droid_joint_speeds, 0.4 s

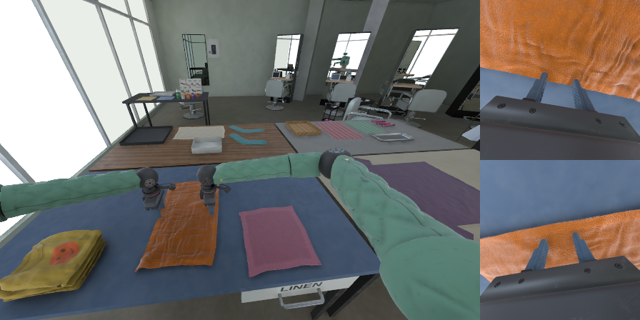R joints 79 23 -98 101 -103 80 -9, 702 65 835, 1 0 -100, -100 0 -1, 48. L joints 84 57 -104 110 80 -73 -35, 708 312 835, 0 0 -100, -100 0 0, 48. Torso joints 695. Base. Head -7 33. Camera 153 -7 1474, 83 -10 -55, -12 -99 0

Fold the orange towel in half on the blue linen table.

[-0.03, -0.01, -0.01, -0.02, -0.03, -0.02, 0.00, 0.56, -0.03, -0.01, -0.01, -0.02, -0.02, 0.03, 0.00, 0.57, 0.000, 0.000, 0.000, 0.000, 0.00, 0.00]
